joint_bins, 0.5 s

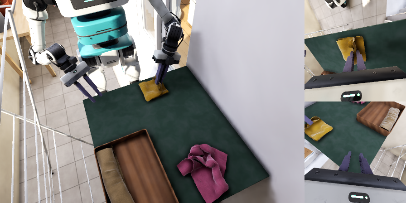R joints -3 24 -14 137 28 -84 4, 414 -143 69, 54 35 -77, 50 -87 -5, 33. L joints 15 30 -14 116 53 -100 -148, 426 181 45, 17 -37 -91, 6 93 -37, 11. Torso joints 377. Base. Camera 1019 -74 784, -54 19 -82, 38 93 -3

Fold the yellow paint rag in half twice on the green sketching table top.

128 128 128 128 128 128 128 65 125 138 131 118 146 140 119 15 128 128 128 128
